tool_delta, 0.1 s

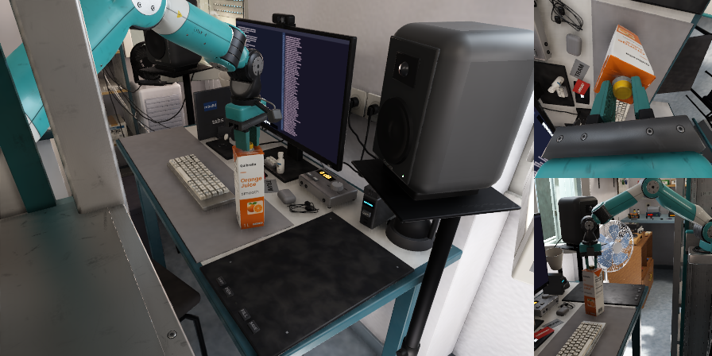R -50 349 804, 0 100 0, -61 0 -79, 26. Camera 594, 0 49 87, 100 0 0

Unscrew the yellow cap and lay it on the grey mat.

R501501509499500445474
